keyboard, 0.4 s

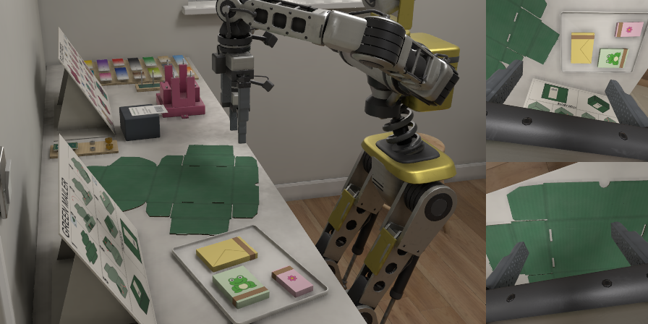R -6 671 1635, 2 100 -8, 20 -8 -98, 110. L -12 460 1270, 0 100 0, 31 0 -95, 110. Base. Camera 792, 1 42 91, 100 -1 0

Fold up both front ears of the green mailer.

B 0 0 -10.2
